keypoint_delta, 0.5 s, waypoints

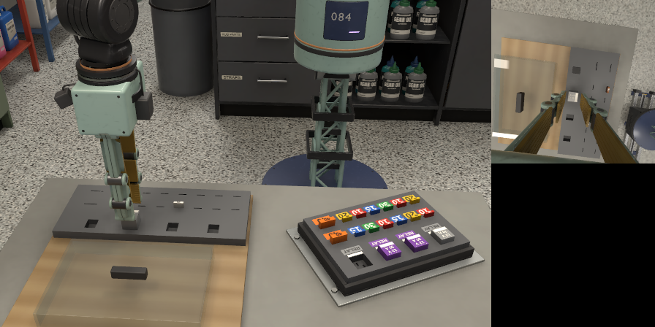R -210 575 764, 0 100 0, 7 0 100, 40. Base. Camera 659, 0 55 84, 100 0 0

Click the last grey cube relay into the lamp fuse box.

R501518500500499500500499500 B500500500
